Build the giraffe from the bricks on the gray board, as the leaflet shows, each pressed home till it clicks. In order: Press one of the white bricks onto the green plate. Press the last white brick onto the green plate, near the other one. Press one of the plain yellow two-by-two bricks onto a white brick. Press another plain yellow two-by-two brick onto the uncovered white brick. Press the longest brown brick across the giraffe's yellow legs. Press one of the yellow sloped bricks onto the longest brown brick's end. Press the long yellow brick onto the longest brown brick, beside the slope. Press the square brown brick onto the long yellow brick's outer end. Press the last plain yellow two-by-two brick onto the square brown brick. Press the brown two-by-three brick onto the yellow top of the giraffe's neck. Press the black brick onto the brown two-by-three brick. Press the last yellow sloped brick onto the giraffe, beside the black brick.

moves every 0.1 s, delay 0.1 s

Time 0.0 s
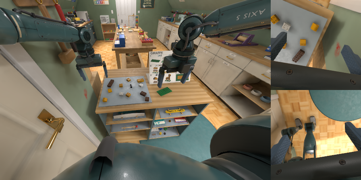C543 R542564332500600500597500526110e600489291 L442577357500600499404500474110e424503287 E485544

hold
B501499497
B505495490
B510490480
B515484470
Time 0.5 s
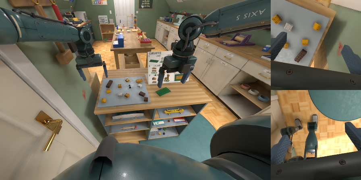C543 R542564333500600500597500526110e600489291 L443577357500600500404500474110e423503286 E485544

B519479460
B522475452
B525472445
B528469439
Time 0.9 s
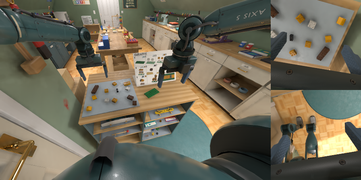C543 R542564332500600500597500526110e601489291 L443577357500600499404500474110e424503287 E485544

B531466433
B532464431
B533461427
B533461426
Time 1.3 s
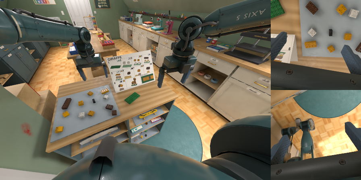C543 R542564332500600500597500526110e601489291 L443577357500600499404500474110e424503287 E485544

B533462427
B532463429
B531464431
B529467437
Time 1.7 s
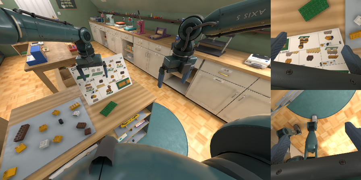C543 R542564332500600500597501526110e598489291 L443577357500600499404500474110e421503283 E485544

B527471443
B524474449
B520478457
B515483466
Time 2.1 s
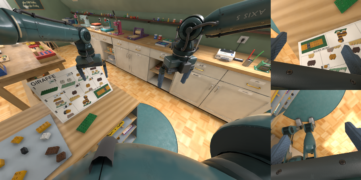C543 R542564332499600500597501526110e600489290 L442577357500600499404500474110e424503287 E485544

B511488475
B507493485
B503497494
hold
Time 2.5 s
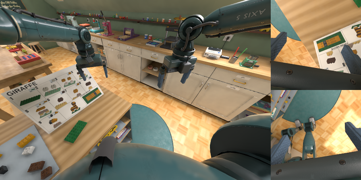C543 R542564332499600500597501526110e600489291 L442577357500600499404500474110e424503287 E485544

hold
hold
hold
hold
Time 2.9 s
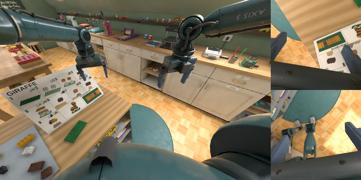C543 R542564332500600500597500526110e600489291 L442577357500600499404500474110e424503287 E485544

E509500
E530499
E562498
E594497
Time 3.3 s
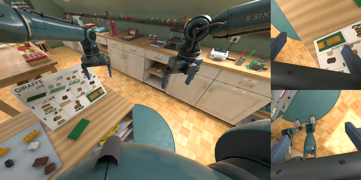C543 R553564327500600500599500515110e607489279 L457577363500600499401500484110e431503295 E492543

E621496
E638495
E643495
E635495
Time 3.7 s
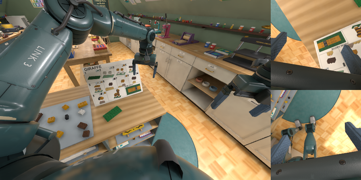C541 R596565284500600500591500460110e616489215 L535577366500600500408500540110e476503323 E524542

E616496
E586497
E552498
hold
